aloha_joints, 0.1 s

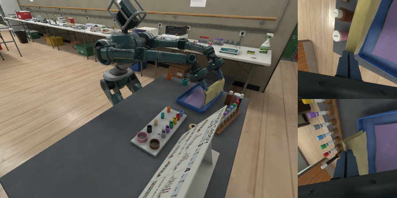R joints 97 -12 -109 32 -99 57 -38, 716 44 885, 64 2 -77, -77 0 -64, 2. L joints 89 38 -85 64 67 -58 -59, 719 294 887, 65 1 -76, -76 0 -65, 2. Torso joints 256. Base. Camera 995 -794 1333, -56 62 -55, 74 67 1
[1.554, 0.663, -1.485, 1.117, 1.175, -1.015, -1.029, 0.02, 1.697, -0.206, -1.902, 0.566, -1.721, 0.991, -0.665, 0.02, 0.256, 0.000, 0.000, 0.000]

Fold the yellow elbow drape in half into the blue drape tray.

[1.548, 0.678, -1.487, 1.146, 1.163, -1.015, -1.011, 0.04, 1.705, -0.185, -1.913, 0.620, -1.735, 0.990, -0.625, 0.02, 0.256, 0.000, 0.000, 0.000]
